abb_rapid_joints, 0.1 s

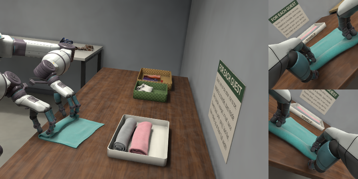R joints 134 50 -112 142 31 -89 106, 611 -129 829, 22 -4 -97, 97 -12 23, 31, tips 21 33 153, 30 83 155, 5 84 154. L joints 114 49 -88 135 31 -76 76, 648 48 835, 22 -5 -97, -94 27 -22, 30, tips 21 -33 153, 30 -84 155, 5 -84 154. Torso joints 291. Base. Camera 1093 -1069 1402, -10 94 -33, 99 14 9
T_ROB_R: MoveAbsJ [133.7,49.7,-112.2,142.0,31.5,-88.8,106.2], vmax, fine, tool0;
T_ROB_R: g_MoveTo 30.6;
T_ROB_R: Set_thumb [21.4,32.5,152.8];
T_ROB_R: Set_index [29.9,83.3,154.5];
T_ROB_R: Set_middle [5.5,83.8,154.2];
T_ROB_L: MoveAbsJ [113.9,48.9,-88.5,135.0,31.2,-75.7,75.9], vmax, fine, tool0;
T_ROB_L: g_MoveTo 30.4;
T_ROB_L: Set_thumb [21.4,-32.8,153.4];
T_ROB_L: Set_index [30.2,-83.5,154.6];
T_ROB_L: Set_middle [5.4,-83.6,154.4];
Set_torso [291.4];
Set_base [0.0,0.0,0.0];

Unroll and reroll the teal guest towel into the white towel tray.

T_ROB_R: Set_thumb [21.3,31.8,152.5];
T_ROB_R: Set_index [29.8,84.2,154.4];
T_ROB_R: Set_middle [5.7,84.5,154.2];
T_ROB_L: MoveAbsJ [113.3,48.8,-88.7,134.8,30.3,-75.4,76.0], vmax, fine, tool0;
T_ROB_L: Set_thumb [21.5,-32.6,153.7];
T_ROB_L: Set_index [30.1,-84.1,155.0];
Set_base [0.1,-0.1,0.0];
